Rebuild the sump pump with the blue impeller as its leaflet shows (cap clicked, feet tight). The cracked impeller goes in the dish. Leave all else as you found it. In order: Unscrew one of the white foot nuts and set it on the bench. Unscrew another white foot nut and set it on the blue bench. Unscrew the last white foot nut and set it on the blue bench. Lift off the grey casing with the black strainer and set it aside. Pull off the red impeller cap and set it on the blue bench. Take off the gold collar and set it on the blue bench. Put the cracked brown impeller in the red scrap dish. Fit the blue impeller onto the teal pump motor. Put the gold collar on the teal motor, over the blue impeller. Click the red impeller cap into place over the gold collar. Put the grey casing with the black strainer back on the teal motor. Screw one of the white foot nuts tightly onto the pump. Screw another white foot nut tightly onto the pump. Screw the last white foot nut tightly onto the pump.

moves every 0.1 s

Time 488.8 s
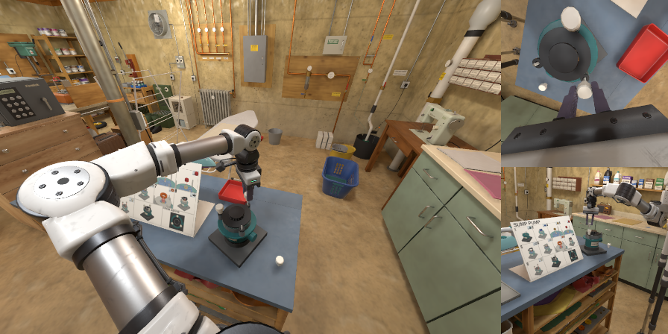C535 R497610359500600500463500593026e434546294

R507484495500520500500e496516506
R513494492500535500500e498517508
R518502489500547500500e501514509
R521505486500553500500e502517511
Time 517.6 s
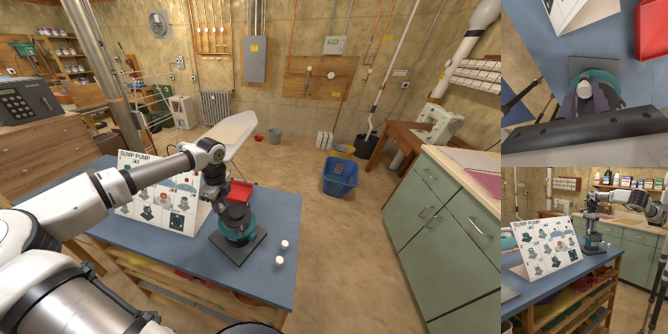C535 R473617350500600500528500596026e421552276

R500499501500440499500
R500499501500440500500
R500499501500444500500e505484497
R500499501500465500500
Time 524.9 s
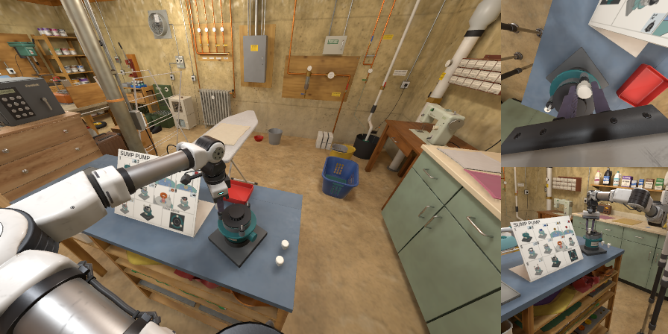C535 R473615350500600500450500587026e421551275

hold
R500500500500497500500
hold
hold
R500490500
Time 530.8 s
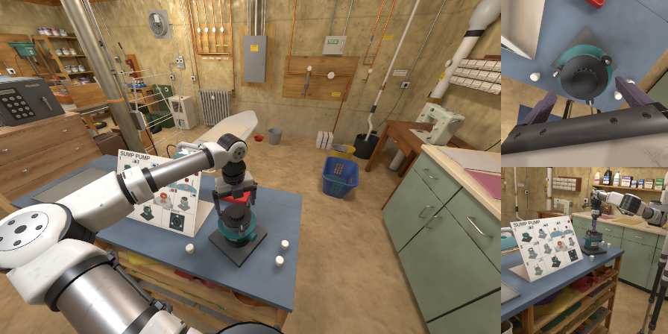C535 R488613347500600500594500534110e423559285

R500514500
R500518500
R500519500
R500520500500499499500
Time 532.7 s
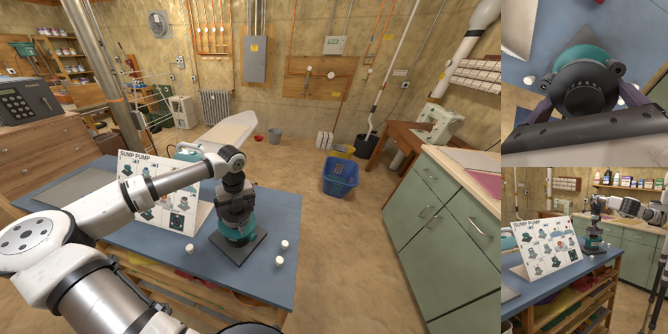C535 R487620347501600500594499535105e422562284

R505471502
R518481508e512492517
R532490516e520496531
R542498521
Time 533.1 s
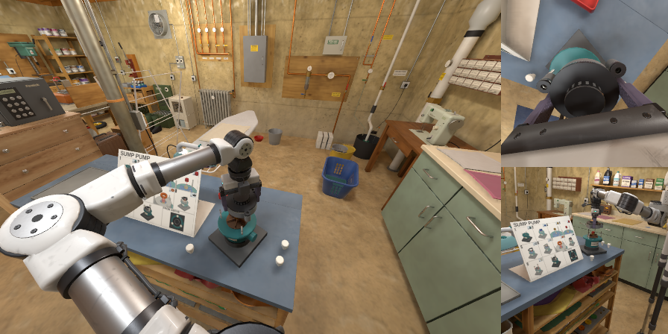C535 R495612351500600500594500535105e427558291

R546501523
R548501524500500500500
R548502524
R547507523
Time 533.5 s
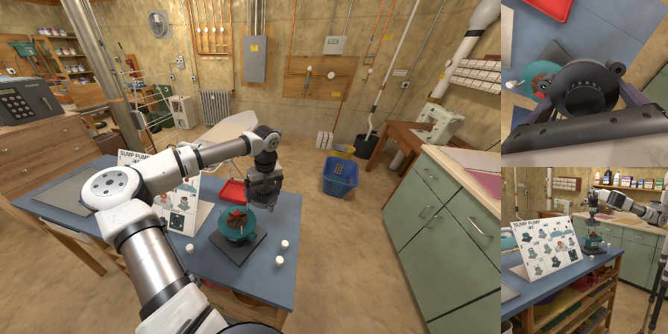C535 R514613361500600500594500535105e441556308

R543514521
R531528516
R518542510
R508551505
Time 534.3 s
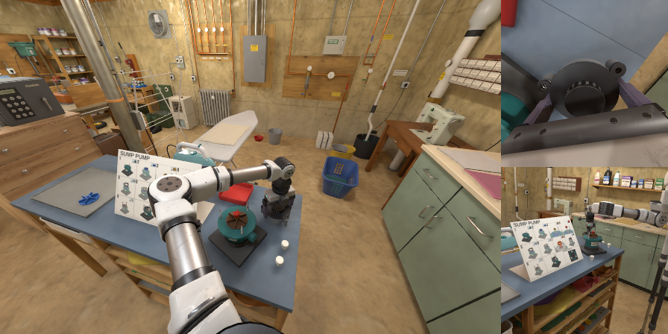C535 R529647368500600500594500535105e453574321

R500526500
R500515500
R500509499
R500504500
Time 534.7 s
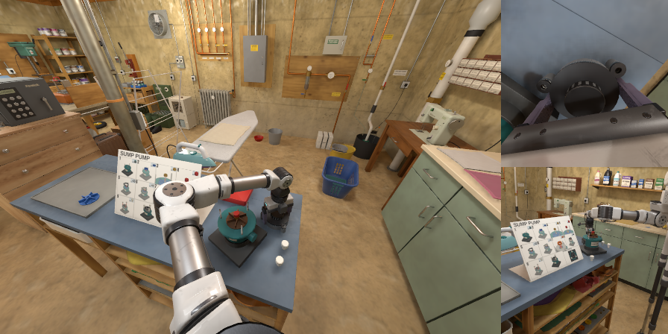C535 R529656368500600500594500535105e453578321

hold
hold
hold
R500499499
R500501499
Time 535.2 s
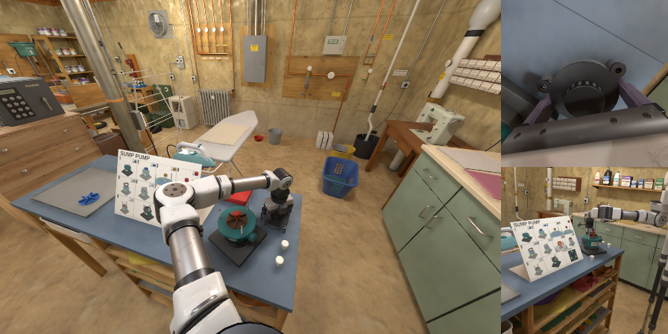C535 R529657368500600501594499535105e453579322

R499503499
R500498500
R500498500
hold
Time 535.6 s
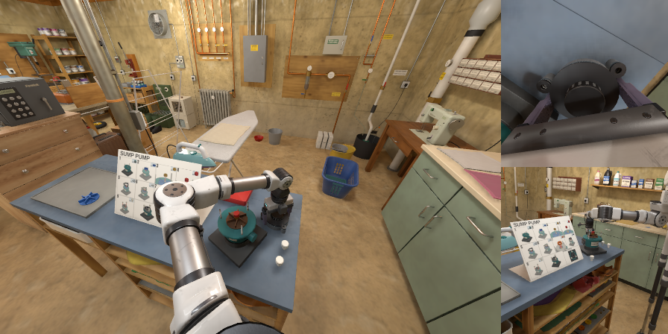C535 R529657368500600500594500535105e453579321

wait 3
R500500500500500500510
hold
hold
R499499499
hold
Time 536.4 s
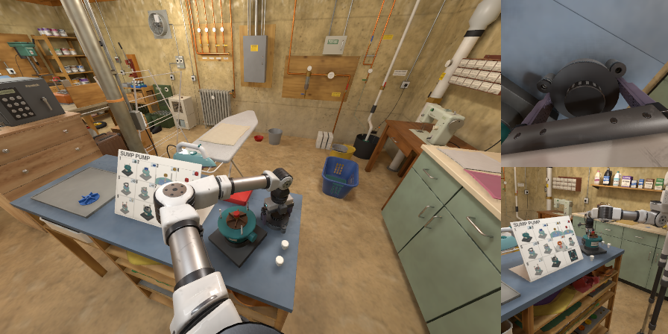C535 R529657368500600500594499535110e453579321

R500500500
hold
hold
hold
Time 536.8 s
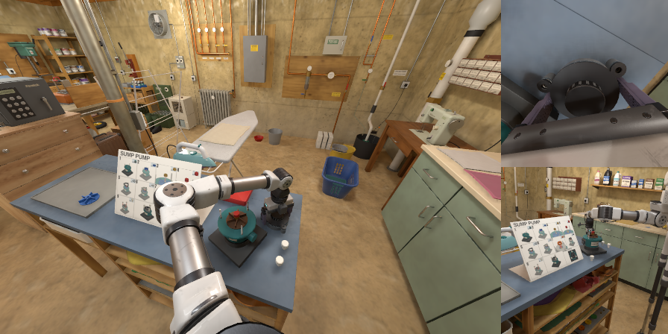C535 R529656368500600500594500535110e453579322

R500487500
R500472499
R499457499
R498449499
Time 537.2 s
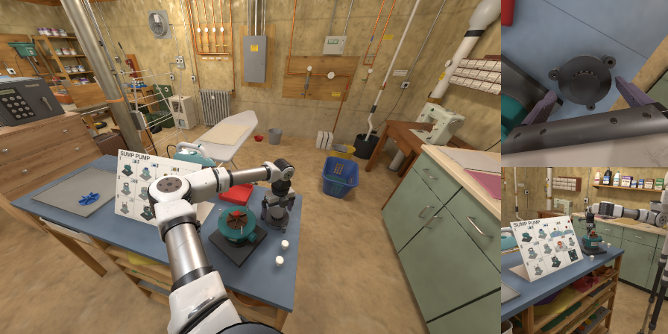C535 R528643368500600500594500535110e452573321

R494445497
R489446494499500500460
R480450489499500500460
R471457485500500500460
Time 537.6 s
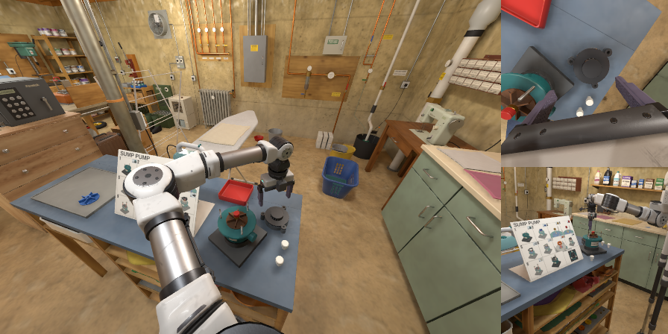C535 R522621365500600500594500535110e448561315

R462467481
R456476478499500501460
R452484476499500501460e466496463
R451489476500500500461
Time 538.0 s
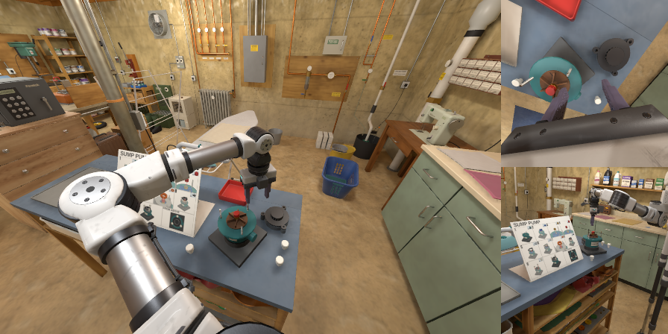C535 R503612355500600500594500535055e435556301

R452493476
R456496478
R470506485
R484516493
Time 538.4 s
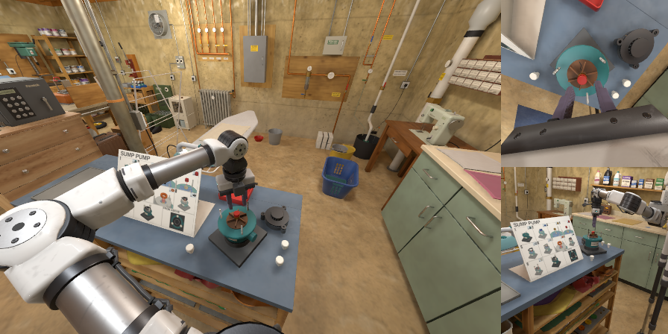C535 R488612347500600501594499535038e423557285

R494514498
hold
hold
hold
hold
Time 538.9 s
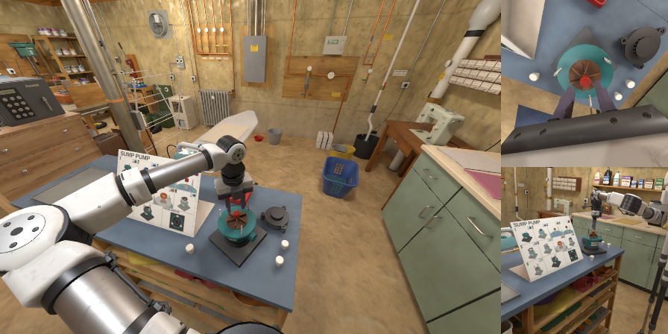C535 R487614347500600500594500535038e422559284

R500508500
R501516500
R501520500
R500519499500500500462
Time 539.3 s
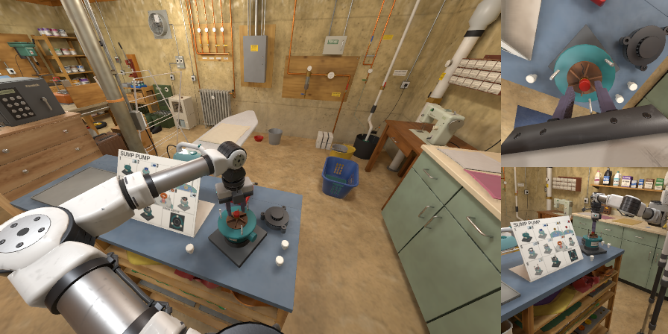C535 R488620347500600500594500535038e422561284

R500512499
R500505500
hold
hold
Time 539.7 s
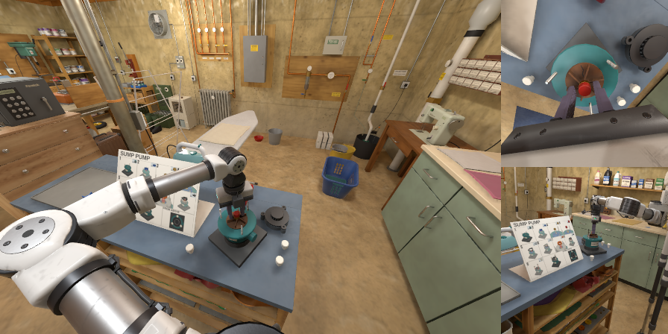C535 R488623347500600500594500535025e422563284

hold
hold
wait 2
R499490500
R498479499
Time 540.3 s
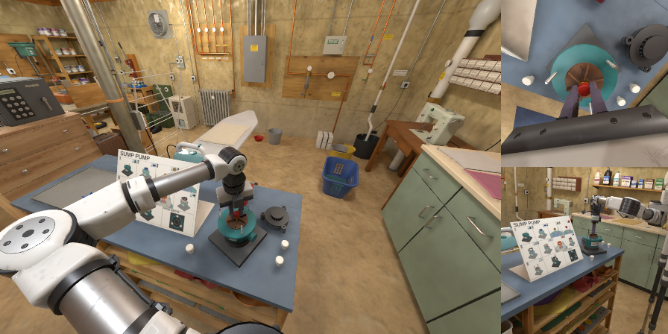C535 R488622347500600500594500535021e422562284

R494473498
R487478497
R471490494
R456501491
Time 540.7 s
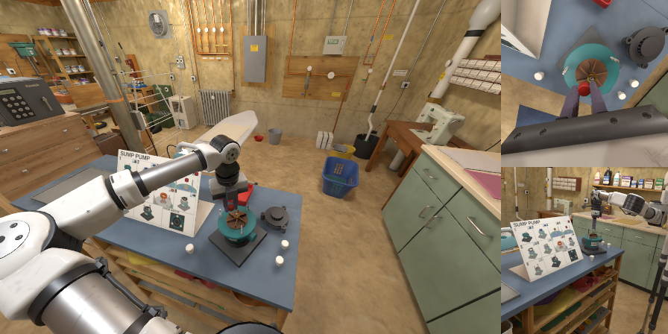C535 R481613345500600500594500535021e420559278

R448508489e483514463
R447512488
R448519489
R450525490
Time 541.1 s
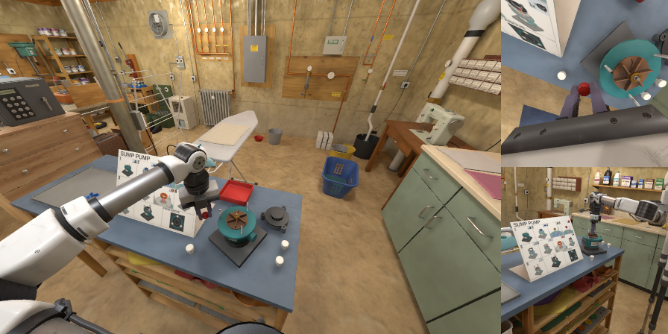C535 R459619341501600500594499535021e414565262

R454531491
R457535491500500501500
R459538491
R460539492
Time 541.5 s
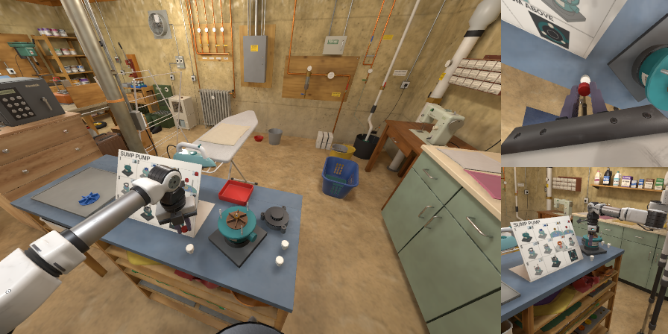C535 R440633337500600500594500535021e411573251

R466543493
R475546495
R487541498
R495532499
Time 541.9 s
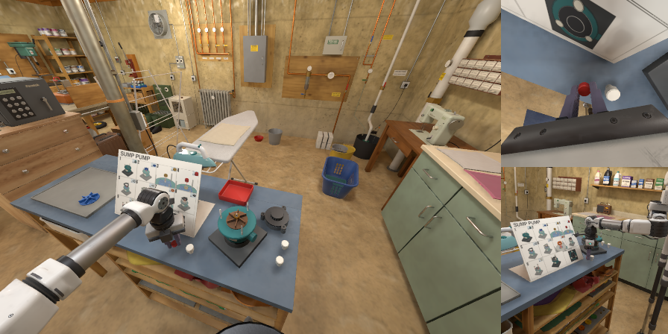C535 R430652334500600500594500535021e410582247

R499521500
R500513500
R500506500
hold
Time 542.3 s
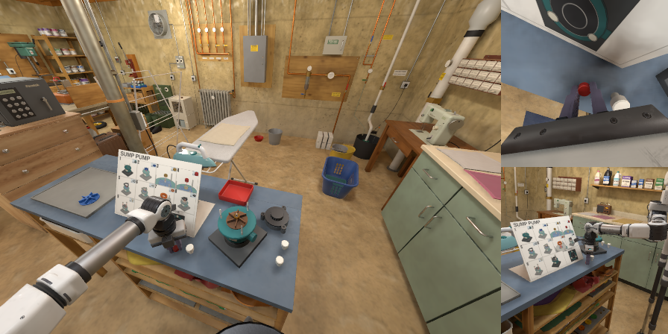C535 R429658334500600500594500535021e410585247

hold
R500500500500500500517
hold
hold
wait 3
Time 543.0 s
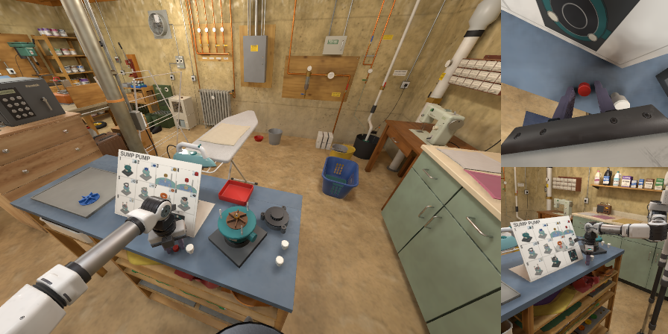C535 R429658334500600500594500535038e410585247

hold
hold
R501488500e500497500
R502476500e500492500
R507464501
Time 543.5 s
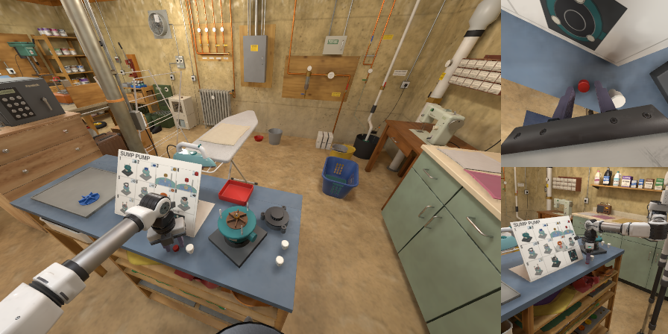C535 R430653334500600500594500535038e410584246

R514457503
R524457505
R532460507
R536463508
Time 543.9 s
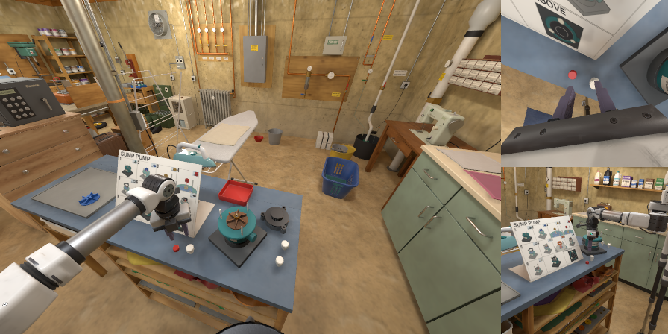C535 R439636336499600500594500535038e411575250

R536464508
R537466508
R540468508
R543473509
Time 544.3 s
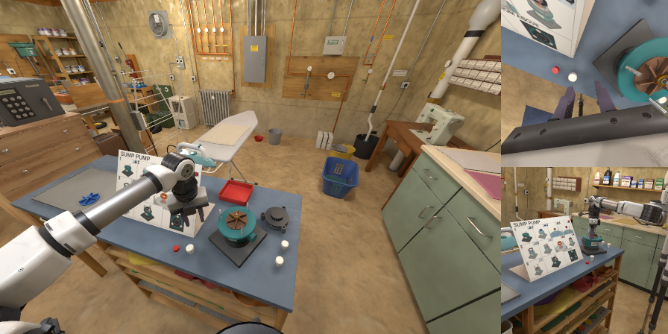C535 R455621340499600500594500535038e413566260

R545477510
R547482510
R548486510e514491535
R547490510
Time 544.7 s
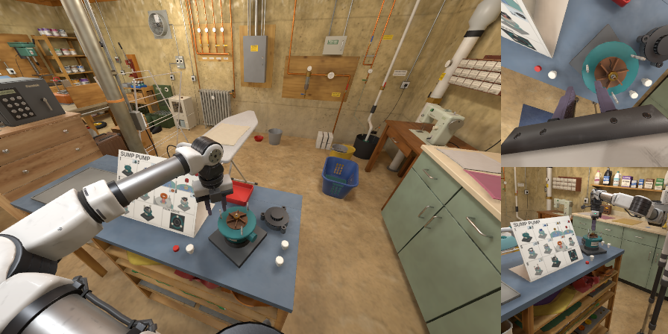C535 R474613344499600500594501535038e418560274

R543494510
R529504506
R514514503
R504513501
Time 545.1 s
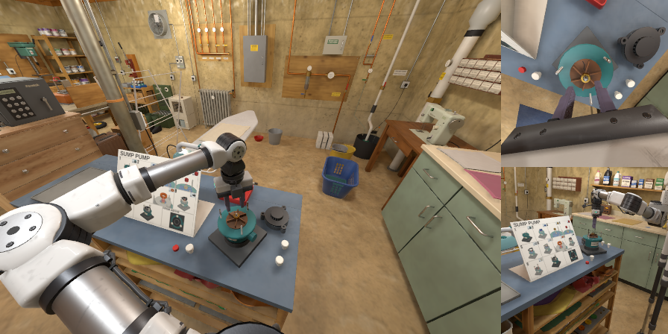C535 R487613347499600500594501535038e423558284

hold
hold
hold
hold
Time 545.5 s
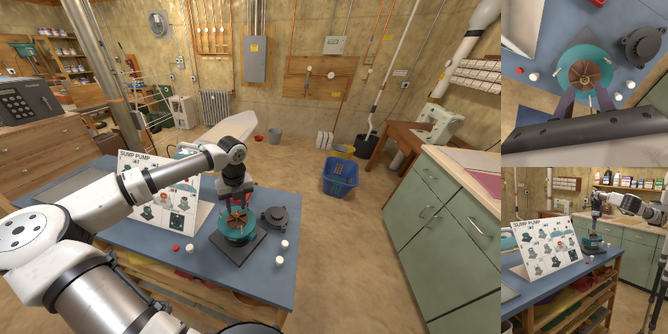C535 R487615347500600500594500535038e423559284

R500510500
R500520500
R500524501
R500522501500500500475
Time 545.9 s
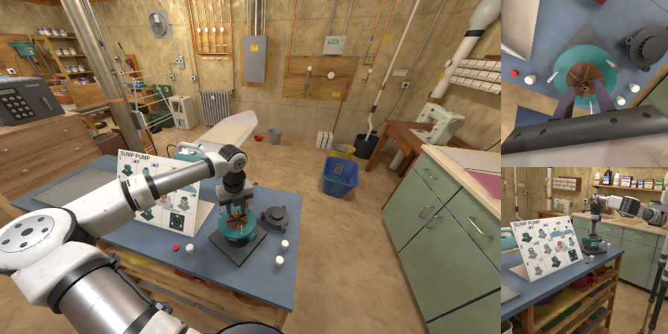C535 R487623347500600500594500535038e422562285

R500514500
R500506500
hold
hold
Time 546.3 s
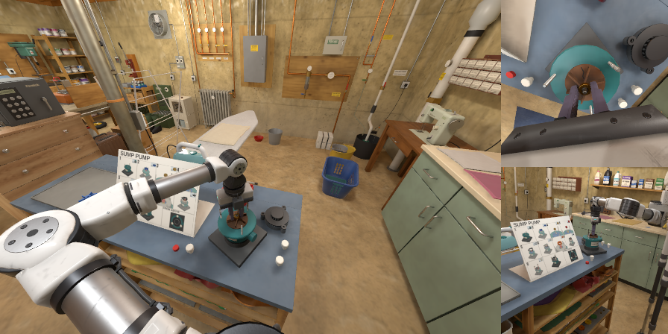C535 R488625347500600500594500535021e422564285

hold
hold
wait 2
R500491500499500500490
R500481499
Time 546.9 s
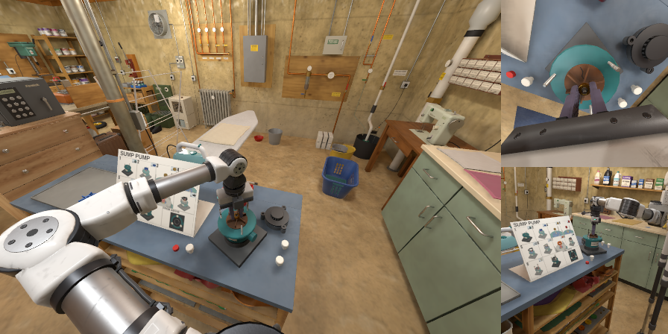C535 R488624347500600500594500535020e422563285

R499474499
R495474499500501499500
R482483498500503499500
R467493497500505500500
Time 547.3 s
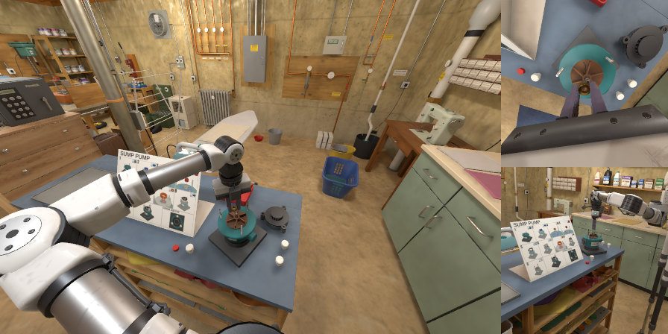C535 R484614347500600500594500533020e421559282

R456501495500506500500
R450505494500507500500
R449509494500507500500
R449513494500507501500
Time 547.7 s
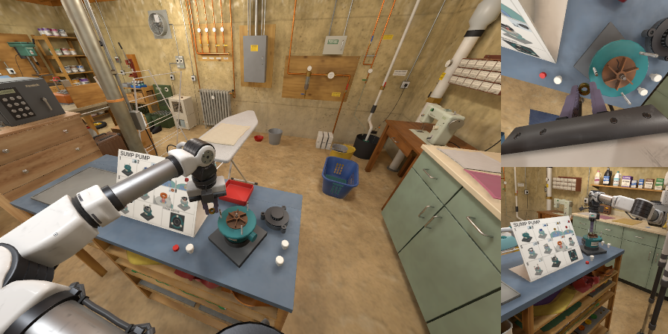C535 R464616344501600500597499524020e415563268

R451518495500507501500e490517473
R452522495500507500500e491520474
R454525495500506500500e493519477
R455527495500506501500
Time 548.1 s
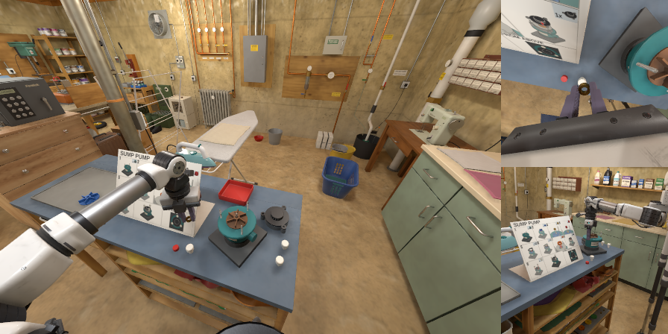C535 R444625342501600499599499514020e412571258

R456528495500506501500
R456528495501506500500
R456529495501506500500
R458531495500506501500
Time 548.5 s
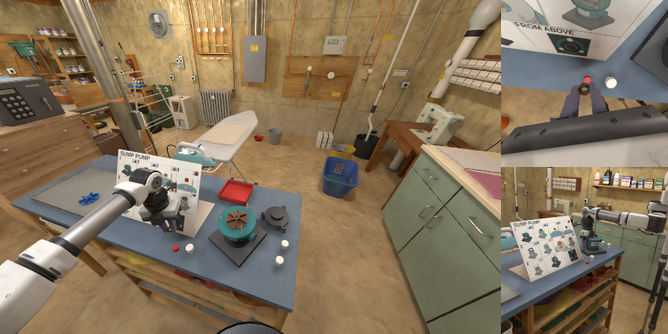C535 R425637340501600500600499505020e411578250

R467536496500505501500
R477540498
R488536499500501500500
R496527500
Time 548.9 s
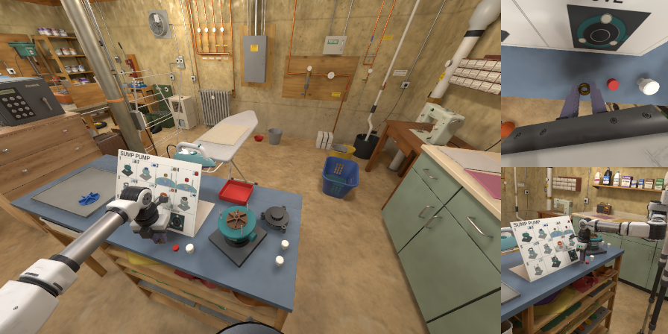C535 R415653338501600499600499500020e410585249

R500517500
R501511500
hold
R500502500
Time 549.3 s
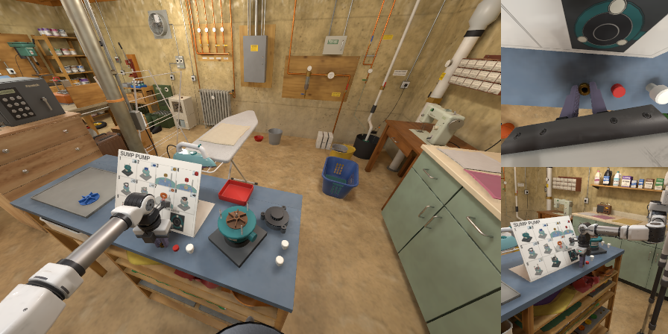C535 R415658338500600500600500500020e410588249

R500502500500500500500
hold
R500501500500500500518
hold
R500500500
hold
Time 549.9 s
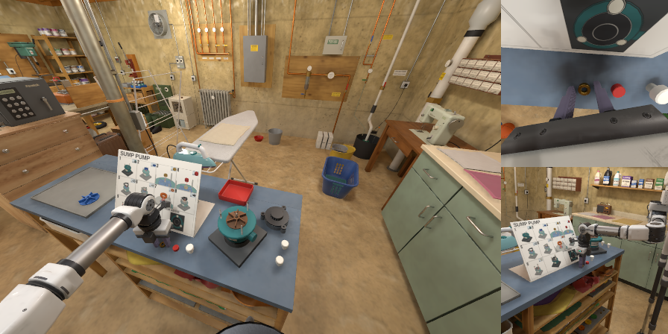C535 R415658338500600500600500500038e410588249

hold
hold
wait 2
R500488500
R501475500500500500520
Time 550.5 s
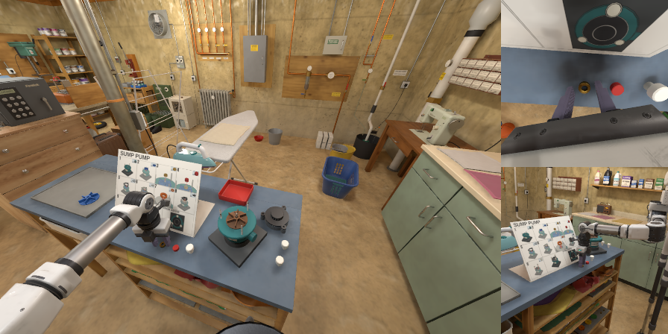C535 R415654338500600500600500500038e411587249

R507462501
R515457502
R525458503e501481505
R534463504e501485508
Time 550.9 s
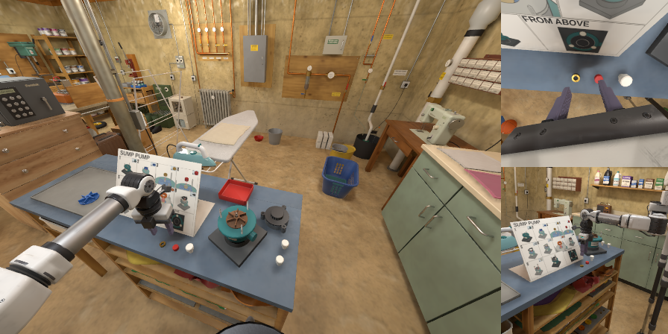C535 R423636339500600500600500500057e410577249

R540467504
R542469505
R544473505
R544473505
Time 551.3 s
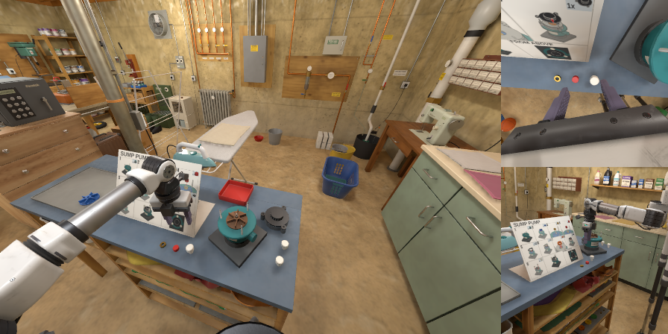C535 R441625341499600500600501500058e411572255

R546475505
R547477505
R548481506
R549485506
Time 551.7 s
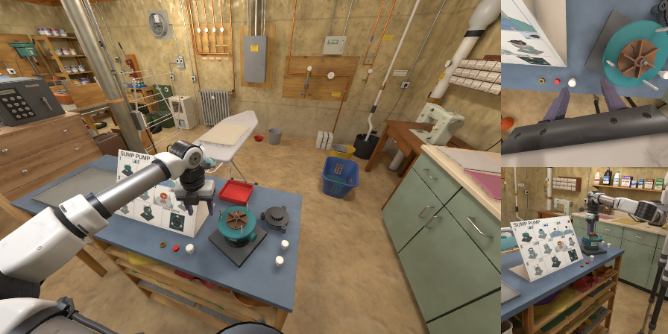C535 R461616344499600500600501500058e414565265

R551487506
R551489506
R549491505e515493533
R544494505500501499500
